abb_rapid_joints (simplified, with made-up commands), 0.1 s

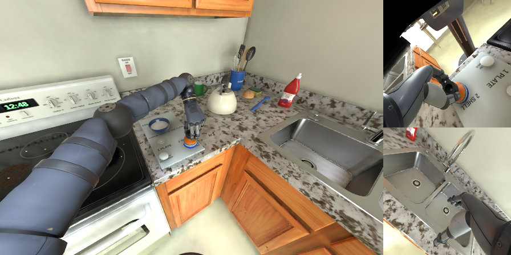R joints 99 121 -59 125 -99 98 -138, 252 -561 193, 0 0 -100, 71 -71 0, 96, tips 15 -12 123, 21 106 124, 4 106 125, -13 107 122, -28 104 102. L joints 93 5 -90 41 126 -109 -112, 561 36 66, 0 0 -100, 91 42 0, 30, tips 32 -22 123, 23 -70 125, 5 -65 123, -10 -43 56, -22 -42 50. Torso joints 645. Base. Head 4 39. Camera 135 5 447, 78 5 -63, 7 -100 0
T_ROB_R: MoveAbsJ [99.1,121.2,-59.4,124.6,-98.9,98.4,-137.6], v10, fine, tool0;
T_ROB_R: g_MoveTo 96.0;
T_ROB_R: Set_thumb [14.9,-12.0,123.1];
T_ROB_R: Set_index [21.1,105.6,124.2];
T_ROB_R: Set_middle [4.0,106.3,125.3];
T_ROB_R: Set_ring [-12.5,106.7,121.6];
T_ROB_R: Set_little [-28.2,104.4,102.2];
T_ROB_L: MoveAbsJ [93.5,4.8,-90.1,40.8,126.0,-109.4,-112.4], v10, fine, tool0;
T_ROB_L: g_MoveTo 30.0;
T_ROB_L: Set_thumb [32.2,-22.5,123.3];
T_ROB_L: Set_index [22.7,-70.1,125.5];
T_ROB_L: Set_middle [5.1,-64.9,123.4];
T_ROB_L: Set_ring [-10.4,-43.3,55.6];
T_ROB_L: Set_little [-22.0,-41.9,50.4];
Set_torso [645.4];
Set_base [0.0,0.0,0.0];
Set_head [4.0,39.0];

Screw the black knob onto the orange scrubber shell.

T_ROB_R: MoveAbsJ [99.1,121.2,-59.4,124.7,-98.9,98.3,-137.5], v10, fine, tool0;
T_ROB_L: MoveAbsJ [93.3,4.8,-90.2,40.6,125.9,-109.5,-112.8], v10, fine, tool0;
T_ROB_L: g_MoveTo 31.2;
T_ROB_L: Set_thumb [35.3,-21.5,122.3];
T_ROB_L: Set_index [22.7,-72.1,125.5];
T_ROB_L: Set_middle [5.1,-65.9,123.4];
T_ROB_L: Set_ring [-10.6,-43.7,55.4];
T_ROB_L: Set_little [-21.5,-41.9,50.4];
Set_base [-0.1,0.0,0.0];
Set_head [3.8,39.0];
